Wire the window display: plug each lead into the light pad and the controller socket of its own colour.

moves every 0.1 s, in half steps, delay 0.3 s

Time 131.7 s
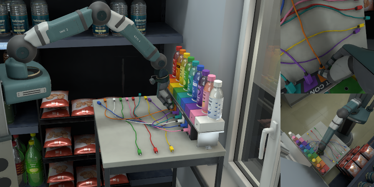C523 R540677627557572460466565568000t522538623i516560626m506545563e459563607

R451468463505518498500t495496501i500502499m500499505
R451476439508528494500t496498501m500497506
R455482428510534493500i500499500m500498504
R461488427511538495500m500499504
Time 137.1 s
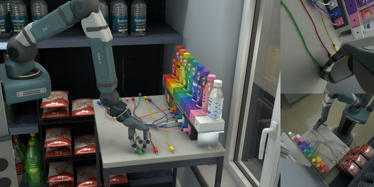C523 R503684543505592461598503521002t515535624i515560626m507543574e453548560

R498452514496490506500t502516495i503483494m500500497
R496428526491480510500t501510497i502489497m500500497
R494418540489472514500t501508498i500491497m500500497
R495428553487466515500t501509497i501490496m500500497
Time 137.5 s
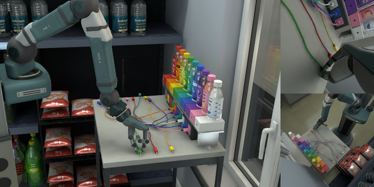C523 R503683544505592461598504522000t515536624i516558625m507544570e452546561

R494446562486464513500t502511496i502487495m500500497
R494462566488464512500t502514495i502486495m500500497
R496470570488464512500t502512496i501488496
R494474570488464512500t502510497i501490497m500501498
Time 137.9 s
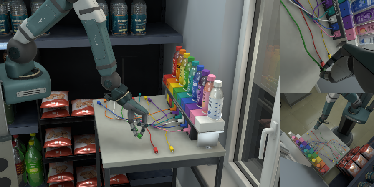C523 R502668551505589455591514538000t515536624i516559626m507544567e442533567

R495478572490462511500t502509497i501491497
R495480572490462511500
R495482572489462509500
R495482572489462509500
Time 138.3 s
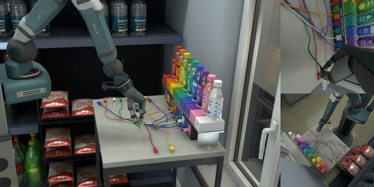C523 R501661564511585449577525558000t515536624i516559626m507544564e437528575

R495484572489462509500
R497486573489462509500
R500488574490462507500
R505492576490462507500
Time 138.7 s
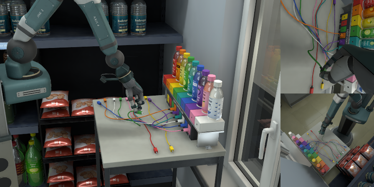C523 R500657578519582446557536574001t515536624i516559626m507545563e433525582

R506498578490462507500
R511504580490462507500t501510497i502490497
R517510584490462507500t501512496i502488496
R531522589490462507500t501514496i502486495
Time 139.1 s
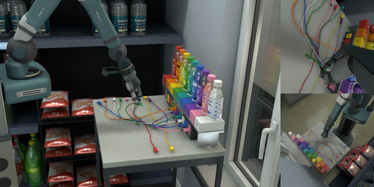C523 R500654592530579446533544583001t515536624i516559626m507545563e432524588

R540536591490464507500t502516495i502484494
R551550591492468506500t503517494i503482493
R555554585493472503500t503519493i504480492
R553552575495478502500
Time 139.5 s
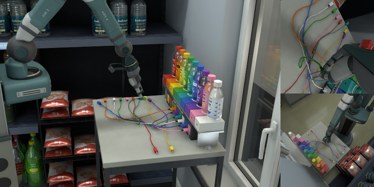C523 R505656609540577450507552585001t515536624i516559626m507545563e435528596

R550544563496482502500
R543538549498486501500
R540532537497490499500
R542528525
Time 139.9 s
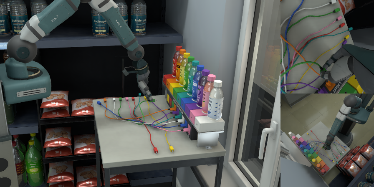C523 R516666626547576454488557582000t515537624i519558626m507545563e446541606

R546526519t506519493
R545524513500502500500
R537520510
R522510506
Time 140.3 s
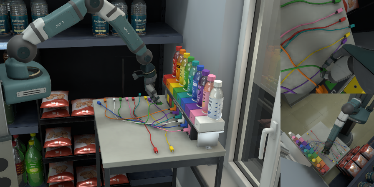C523 R524673633550575456482558579000t514537624i520558626m507545563e452552611

Rt506516494i499483493
Rt506510497i498489496
Rt506508498i498491497
R500500500t504509497
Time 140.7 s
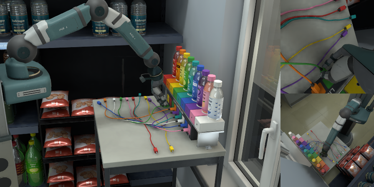C523 R532677636549575456483558580000t514537624i520558626m507545563e456560612

Rt501509497i500491497
Ri501492497
hold
hold
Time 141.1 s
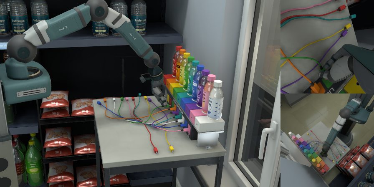C523 R533677636549575456483558580001t519535625i516559626m507545563e456560612

R503500501496494502500
R506500504493488505500
R509500505492484508500
R508500503491482509500t499509497i501491497
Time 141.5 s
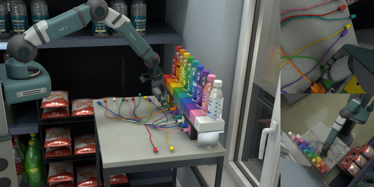C523 R533677636549575456483558580001t518536624i516559625m507545563e456560612

R510500502
R510500502
R510500502
R512498501500500500500i502490497
